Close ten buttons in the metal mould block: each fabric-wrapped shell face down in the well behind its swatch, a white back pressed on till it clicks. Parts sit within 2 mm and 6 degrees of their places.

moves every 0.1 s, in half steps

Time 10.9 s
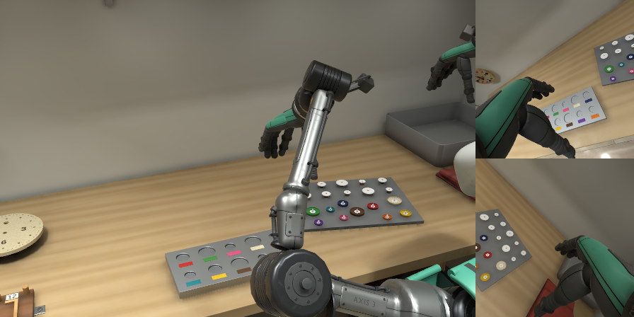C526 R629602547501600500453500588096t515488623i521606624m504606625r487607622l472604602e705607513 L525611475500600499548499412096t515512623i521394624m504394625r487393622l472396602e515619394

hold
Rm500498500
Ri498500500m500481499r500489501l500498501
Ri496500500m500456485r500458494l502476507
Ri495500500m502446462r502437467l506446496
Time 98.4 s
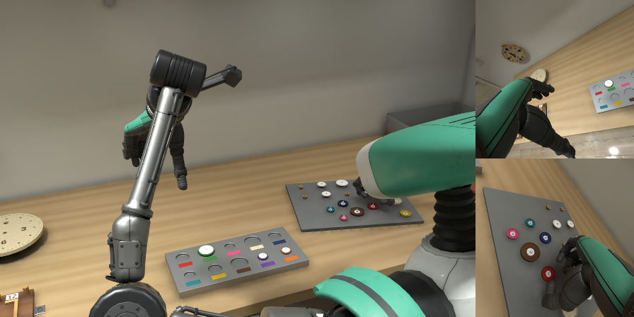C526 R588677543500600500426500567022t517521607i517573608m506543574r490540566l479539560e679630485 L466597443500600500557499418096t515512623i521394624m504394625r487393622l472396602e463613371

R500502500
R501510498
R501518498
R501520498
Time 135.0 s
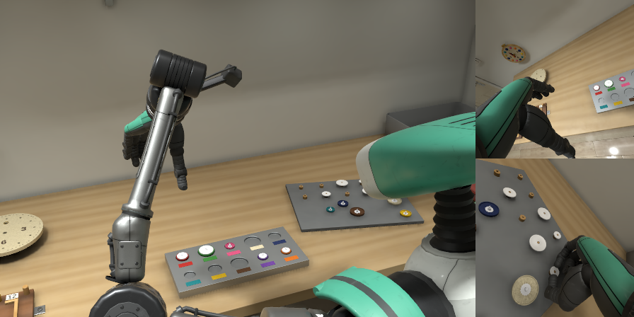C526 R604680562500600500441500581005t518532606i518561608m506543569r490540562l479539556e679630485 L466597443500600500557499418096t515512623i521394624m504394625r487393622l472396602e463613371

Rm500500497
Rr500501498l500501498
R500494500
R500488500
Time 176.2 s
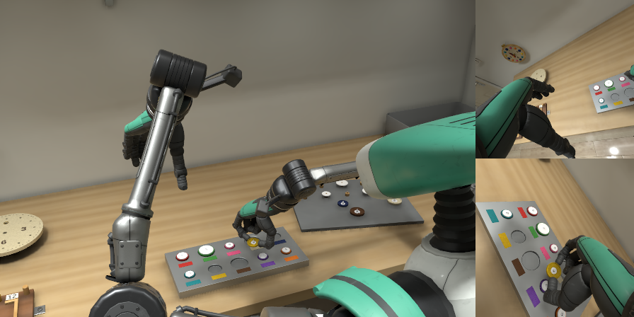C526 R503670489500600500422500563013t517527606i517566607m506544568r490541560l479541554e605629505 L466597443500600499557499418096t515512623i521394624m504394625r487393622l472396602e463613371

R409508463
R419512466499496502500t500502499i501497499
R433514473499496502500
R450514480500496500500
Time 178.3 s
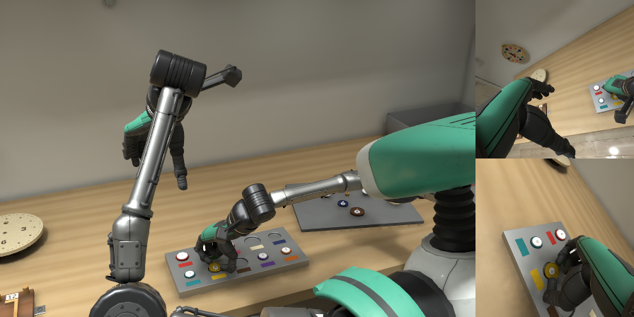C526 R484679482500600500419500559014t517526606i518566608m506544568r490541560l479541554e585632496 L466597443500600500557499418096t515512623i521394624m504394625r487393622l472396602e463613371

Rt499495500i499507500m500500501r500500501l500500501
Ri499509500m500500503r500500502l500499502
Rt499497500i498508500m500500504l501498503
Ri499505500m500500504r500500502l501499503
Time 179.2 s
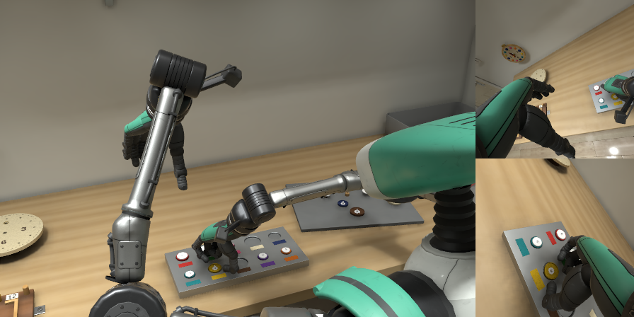C526 R484679482500600500419500559025t516520607i516576607m506543574r490541565l479539559e585632496 L466597443500600500557499418096t515512623i521394624m504394625r487393622l472396602e463613371

Rt500501500i500498501
R501494498t500499500i500499500r500500501
R501488498t500502499i500497499m500500499r500500499l500500499
R500480500m500500497r500500497l501500498
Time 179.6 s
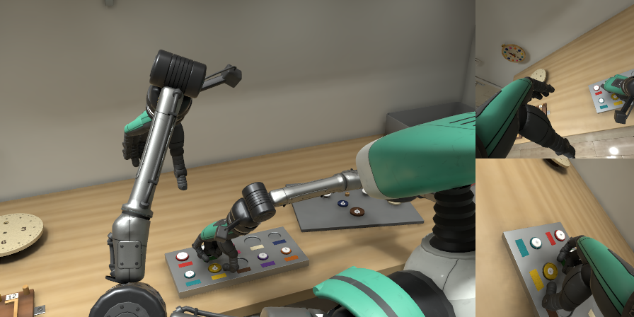C526 R484678482500600500419500559023t516520606i516574608m506543574r490540566l479539559e585631496 L466597443500600499557499418096t515512623i521394624m504394625r487393622l472396602e463613371

R504476501i500498499r500500497l501500497
R517474512500502500500t500501501i500498501m500500502r500500502l500500501
R532476524500506500500t501500500i500498500m500500502r500500502
R551480540500508500500t501501501i500499501m500500502r500500502
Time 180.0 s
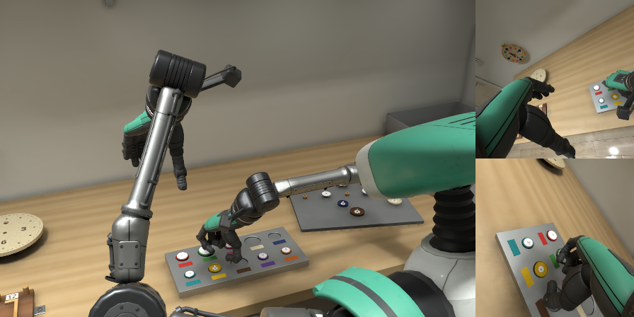C526 R488673485500600500420500560020t516522606i517571607m506543573r490540565l479539559e588629498 L466597443500600500557499418096t515512623i521394624m504394625r487393622l472396602e463613371

R568482553500508500500t500501500i500498500
R581486564500508500500i500500501m500500501
R586488568500508500500i500501500
R588490568500508500500i500501500
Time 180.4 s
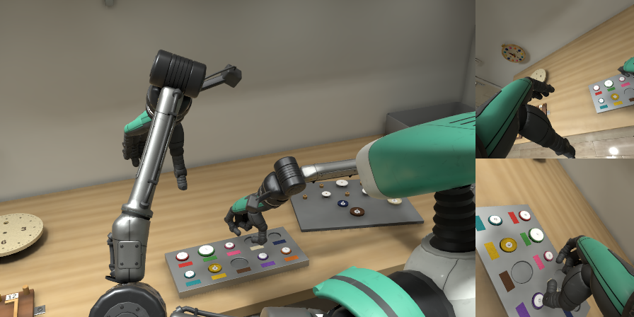C526 R504670498499600500424499565019t517523606i517571608m506543574r490540566l478539559e605628505 L466597443500600500557499418096t515512623i521394624m504394625r487393622l472396602e463613371

R586492568501510498500t500499500
R587496566499510497500
R589496566499508497500
R588496568500508500500
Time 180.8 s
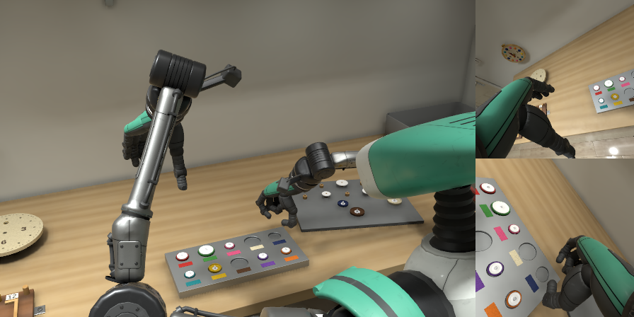C526 R520669510500600500428500570020t516523606i517571608m506543574r490540566l478539559e625628508 L466597443500600500557499418096t515512623i521394624m504394625r487393622l472396602e463613371

R588496568500508500500
R588498568501510498500
R588500568501510498500
R586500568500508500500
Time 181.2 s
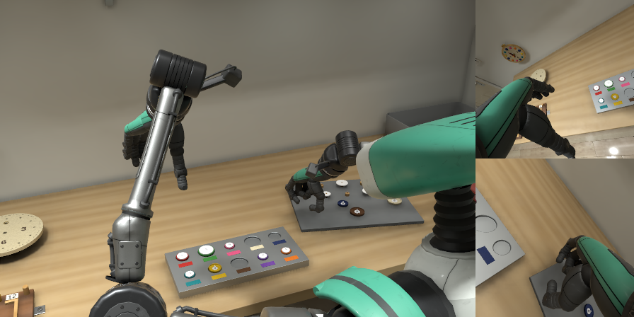C526 R542669527500600500434500575020t516523606i517571608m506543574r490540566l478539559e643629506 L466597443500600500557499418096t515512623i521394624m504394625r487393622l472396602e463613371

R588500568500508500500
R588500568500510500500
R588502568500510500500
R588502568501508498500
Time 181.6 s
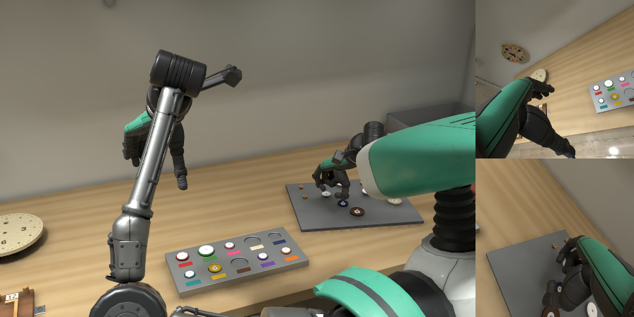C526 R561669542500600500439500579020t516523606i517571608m506543574r490540566l478539559e658630501 L466597443500600500557499418096t515512623i521394624m504394625r487393622l472396602e463613371

R588502568500508500500
R586504568500510500500
R586506568500510500500
R586508568500508500500
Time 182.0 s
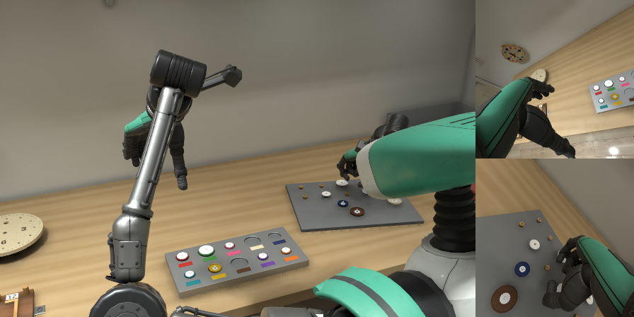C526 R577670555500600500444500583020t516523606i517571608m506543574r490540566l478539559e667630496 L466597443500600500557499418096t515512623i521394624m504394625r487393622l472396602e463613371

R586510568501508498500
R581512564501510498500
R575512557502510501500
R560514545502510501500
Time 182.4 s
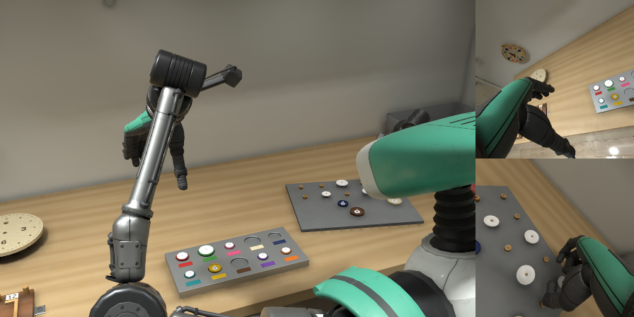C526 R597672571500600500450500586020t516523606i517571608m506543574r490540566l478539559e671631493 L466597443500600500557499418096t515512623i521394624m504394625r487393622l472396602e463613371

R547516534500510500500
R528514523500508500500
R515512512
R505508504
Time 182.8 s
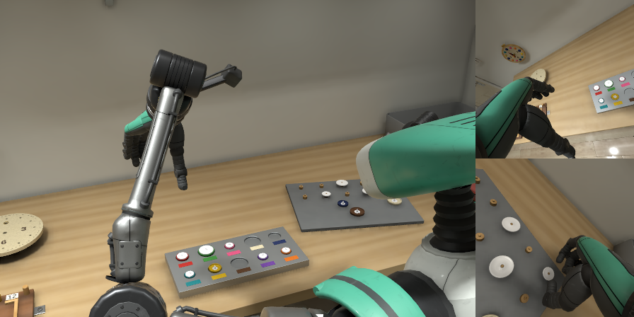C526 R604676577500600500454500589020t516523606i517571608m506543574r490540566l478539559e671631492 L466597443500600500557499418096t515512623i521394624m504394625r487393622l472396602e463613371

hold
hold
hold
R498502499500502500500
R497508497
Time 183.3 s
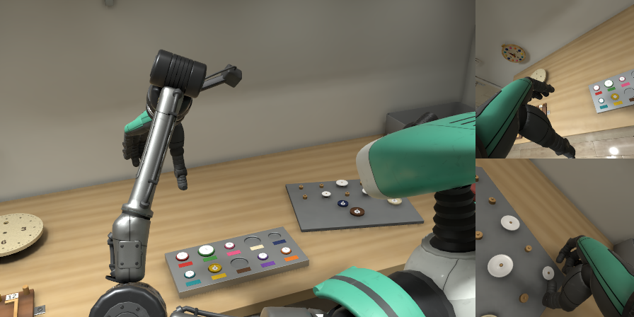C526 R604676577500600500455500589020t516523606i517571608m506543574r490540566l478539559e671632492 L466597443500600500557499418096t515512623i521394624m504394625r487393622l472396602e463613371

R497514497
R498516499
R500512500e499492502
R500510500e500494500
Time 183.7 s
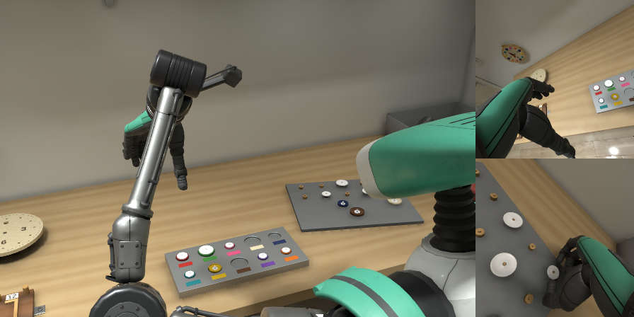C526 R603680576500600500455500589020t516523606i517571608m506543574r490540566l478539559e671631492 L466597443500600500557499418096t515512623i521394624m504394625r487393622l472396602e463613371

hold
R501504498
hold
Rt501505500i501495500
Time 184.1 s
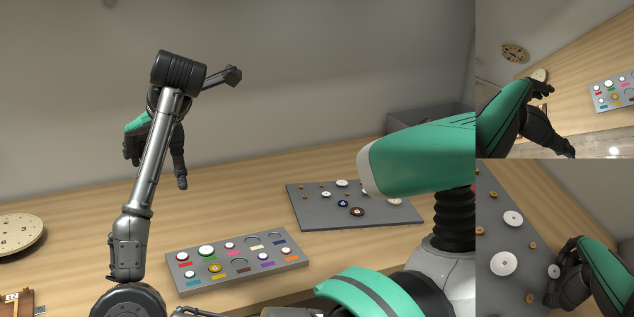C526 R603680576500600500455500589020t516523606i517571608m506543574r490540566l478539559e671631492 L466597443500600500557499418096t515512623i521394624m504394625r487393622l472396602e463613371

hold
Ri501495500
Ri500495500
Rt500501500i500495500
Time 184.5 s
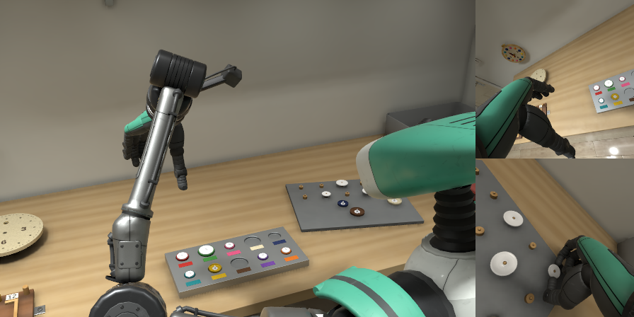C526 R603680576500600500455500589011t517528606i518564608m506543574r490540566l478539559e671631492 L466597443500600500557499418096t515512623i521394624m504394625r487393622l472396602e463613371

Rt500502500i500495500
Rt500500499i500499499
Rt500501499i500498498m500500497r500501498l501501498
Rr500500497
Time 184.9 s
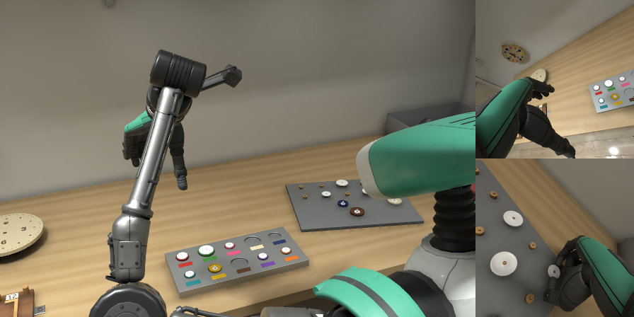C526 R603680576500600500455500589011t517528606i518563607m506543573r490540564l479539558e671631492 L466597443500600500557499418096t515512623i521394624m504394625r487393622l472396602e463613371

Rt500503499i500496499m500500497r500500497l501500497
Rm500500497r500500497l500500498
Rm500500497r500500497l500500498
Rm500500497r500501498l500501498
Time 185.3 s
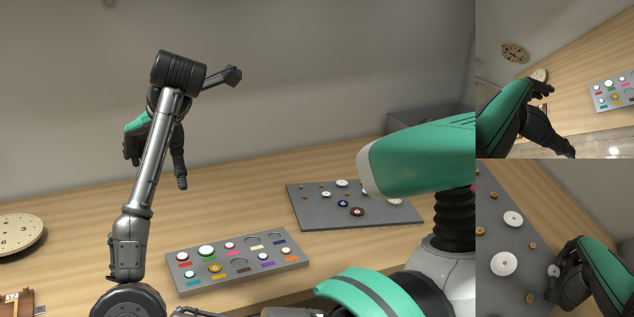C526 R603680576500600500455500589009t517529606i518563608m506543569r490540561l479540555e671631492 L466597443500600500557499418096t515512623i521394624m504394625r487393622l472396602e463613371

Rm500500497r500501498
R500500500
R500494500
R500488500
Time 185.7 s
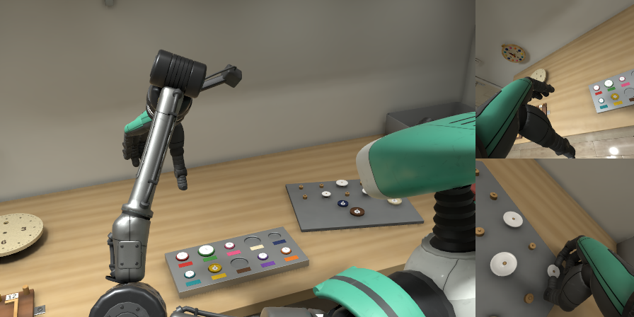C526 R603679576500600500455500589009t517529606i518563608m506543566r490541560l479540554e671631492 L466597443500600500557499418096t515512623i521394624m504394625r487393622l472396602e463613371

R500480500
R499476497
R485474488500498500500
R468474476500496500500
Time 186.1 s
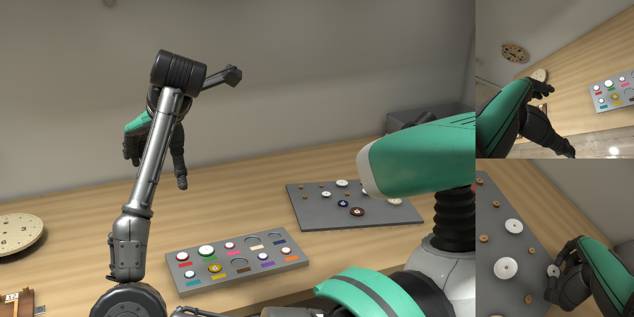C526 R601675575500600500454500589009t517529606i518563608m506543566r490541559l479540554e671631492 L466597443500600500557499418096t515512623i521394624m504394625r487393622l472396602e463613371

R447478459500492500500
R432482447500490500500
R420486439501492498500
R416488433500492500500
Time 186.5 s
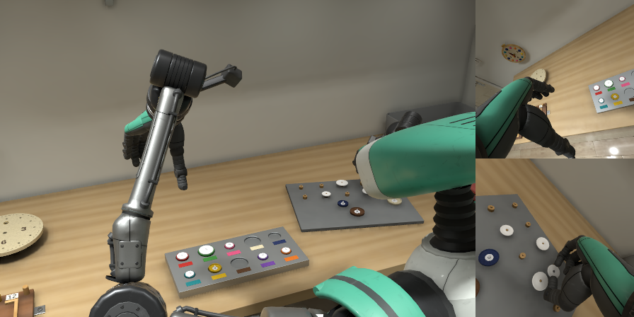C526 R589671565500600500450500586009t517529606i518563608m506543566r490541559l479540554e669630494 L466597443500600499557499418096t515512623i521394624m504394625r487393622l472396602e463613371

R413490430500490500500
R412492432498490499500e468494523
R412494432498492499500
R412496432500492500500
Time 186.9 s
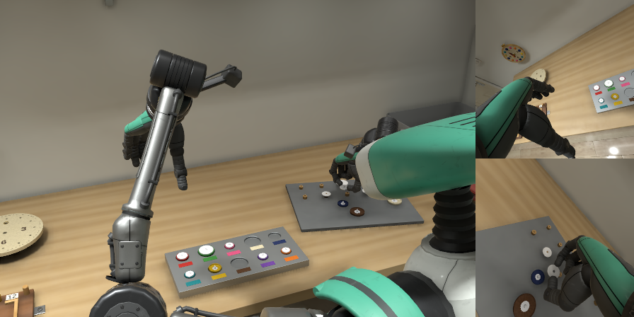C526 R567670548500600500444500583009t517529606i518563608m506543566r490541559l479540554e662630499 L466597443500600499557499418096t515512623i521394624m504394625r487393622l472396602e463613372

R413496430500490500500
R413496430499490502500
R412496432499490502500
R412500432500492500500
